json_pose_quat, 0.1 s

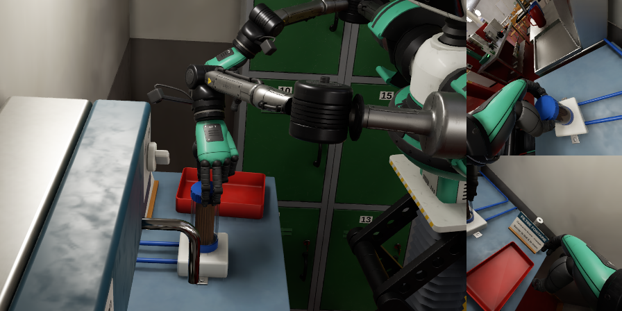R 432 -292 221, 0 0 -100, 100 8 0, 62, tips 15 8 124, 24 86 126, 6 85 125, -10 40 66, -21 39 60. L 482 -4 169, 1 -1 -100, 14 -99 1, 49, tips 14 -15 124, 24 -79 125, 6 -79 125, -10 -43 56, -22 -42 51. Base. Camera 613 1205 885, -13 -88 -46, -99 12 5
{"right": {"position": [0.432, -0.292, 0.221], "rotation": [0.002, -0.677, -0.736, -0.001], "gripper": 0.062, "thumb": [0.015, 0.008, 0.124], "index": [0.024, 0.086, 0.126], "middle": [0.006, 0.085, 0.125], "ring": [-0.010, 0.040, 0.066], "little": [-0.021, 0.039, 0.060]}, "left": {"position": [0.482, -0.004, 0.169], "rotation": [0.003, 0.998, 0.069, 0.003], "gripper": 0.049, "thumb": [0.014, -0.015, 0.124], "index": [0.024, -0.079, 0.125], "middle": [0.006, -0.079, 0.125], "ring": [-0.010, -0.043, 0.056], "little": [-0.022, -0.042, 0.051]}, "base": [0.000, 0.000, 0.000]}

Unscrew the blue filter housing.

{"right": {"position": [0.433, -0.291, 0.220], "rotation": [0.002, -0.677, -0.736, 0.000], "gripper": 0.063}, "left": {"position": [0.482, -0.003, 0.168], "rotation": [-0.002, 0.978, 0.207, -0.002], "gripper": 0.034, "thumb": [0.021, -0.062, 0.107], "index": [0.022, -0.055, 0.120], "middle": [0.006, -0.055, 0.117], "little": [-0.021, -0.041, 0.051]}}
